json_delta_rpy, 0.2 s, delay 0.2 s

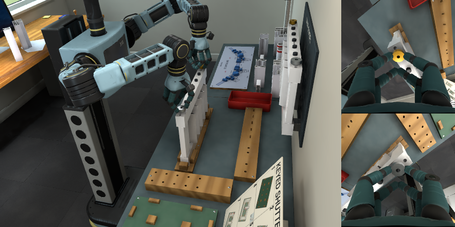R 431 -191 256, -7 5 -100, -66 -75 0, 22, tips 18 -19 131, 19 19 131, -19 6 126, -19 -6 126. L 430 125 256, -4 -7 -100, 88 -48 0, 18, tips 19 17 130, 19 -17 131, -19 -6 127, -19 5 127. Base. Camera 733 -1052 834, -30 77 -56, 95 30 -10

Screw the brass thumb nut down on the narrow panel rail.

{"right": {"position": {"x": 6.5, "y": 0.1, "z": -0.1}, "rotation": {"roll": 0.0, "pitch": 0.1, "yaw": -23.5}, "grip": 0.07}, "left": {"position": {"x": -1.3, "y": 8.2, "z": -0.1}, "rotation": {"roll": -0.1, "pitch": 0.0, "yaw": -25.2}, "grip": 0.03, "thumb": {"thumb_x": 0.1, "thumb_y": 1.3, "thumb_z": 0.7}, "index": {"index_x": 0.0, "index_y": -2.4, "index_z": 1.5}, "middle": {"middle_x": 0.0, "middle_y": -2.5, "middle_z": 0.7}, "ring": {"ring_x": 0.0, "ring_y": 2.2, "ring_z": 0.8}}}
